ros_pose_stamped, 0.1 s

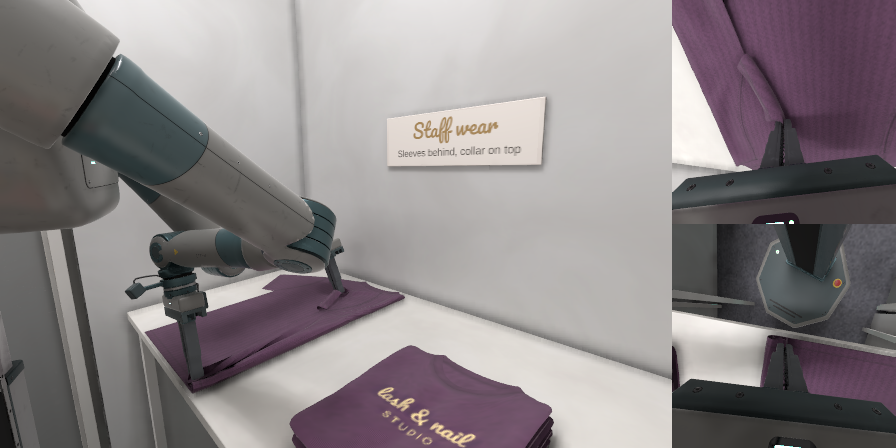R 208 135 29, 7 -19 -98, -33 92 -21, 3. L 645 429 30, 24 -19 -95, -33 91 -26, 3. Base. Camera 254 -597 454, 35 92 -18, 93 -36 -4
right_pose: {position: {x: 0.2078, y: 0.1353, z: 0.0285}, orientation: {x: -0.170, y: 0.980, z: -0.102, w: 0.017}}
right_gripper: {position: 0.0033}
left_pose: {position: {x: 0.6449, y: 0.4287, z: 0.0299}, orientation: {x: -0.182, y: 0.971, z: -0.117, w: 0.100}}
left_gripper: {position: 0.0033}
base: {forward: 0.0000, left: 0.0000, turn_left: 0.000}

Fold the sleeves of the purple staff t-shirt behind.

right_pose: {position: {x: 0.2059, y: 0.1385, z: 0.0279}, orientation: {x: -0.170, y: 0.981, z: -0.087, w: 0.016}}
right_gripper: {position: 0.0012}
left_pose: {position: {x: 0.6421, y: 0.4358, z: 0.0293}, orientation: {x: -0.182, y: 0.971, z: -0.118, w: 0.100}}
left_gripper: {position: 0.0023}
